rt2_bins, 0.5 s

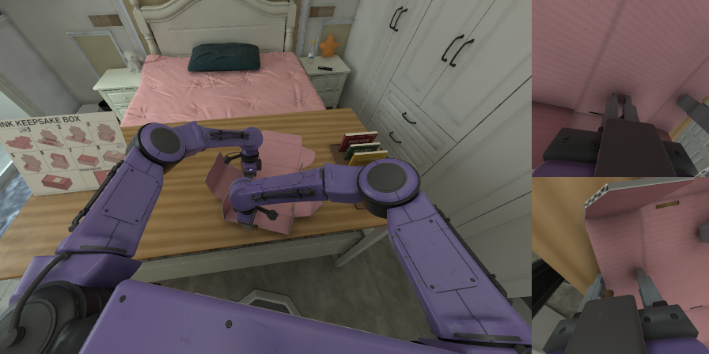R 404 121 21, 10 -1 -99, 99 -5 10, 56. L 561 164 18, -26 1 -97, -93 -27 24, 12. Base. Head 10 53. Camera 121 12 680, 59 11 -80, 18 -98 0

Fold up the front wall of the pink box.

0 138 127 151 134 129 129 138 128 128 128 128 128 128 223 128 128 128 128 128
